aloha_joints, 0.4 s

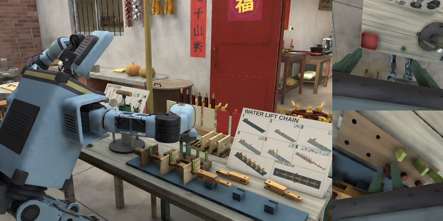R joints 123 78 -96 109 88 -84 -14, 455 -439 46, 0 0 -100, 71 -70 0, 15. L joints 161 54 -85 109 -54 115 -116, 389 270 368, 0 0 -100, 0 -100 0, 110. Torso joints 321. Base. Camera -575 -1212 648, 73 62 -29, 65 -76 -2
[2.815, 0.940, -1.480, 1.896, -0.944, 2.009, -2.021, 1.00, 2.146, 1.359, -1.683, 1.899, 1.534, -1.465, -0.249, 0.14, 0.321, 0.000, 0.000, 0.000]

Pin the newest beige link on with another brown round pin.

[2.815, 0.939, -1.480, 1.896, -0.944, 2.009, -2.021, 1.00, 2.256, 1.374, -1.549, 1.890, 1.639, -1.688, -0.245, 0.00, 0.321, 0.000, 0.000, 0.000]
